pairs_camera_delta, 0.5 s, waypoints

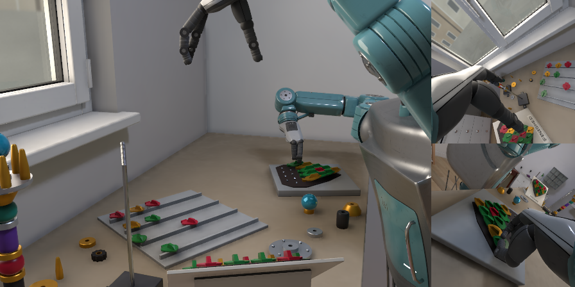R 263 65 1408, 13 98 18, -8 19 -98, 0, tips 18 35 106, 19 53 108, 7 44 63. L 12 -149 748, 1 97 26, 100 -3 6, 96, tips 15 12 123, 21 -106 124, 4 -106 125. Base. Camera 464, -1 -97 -26

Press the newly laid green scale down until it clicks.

R: position x=-16 y=-2 z=-3 rotation rx=-0.6 ry=-0.1 rz=+1.5 grip=+7 thumb thumb_x=+0 thumb_y=-4 thumb_z=+1 index index_x=-1 index_y=+9 index_z=+0 middle middle_x=+0 middle_y=-1 middle_z=+7 | base forward=+0 left=+0 turn_left=+0.0
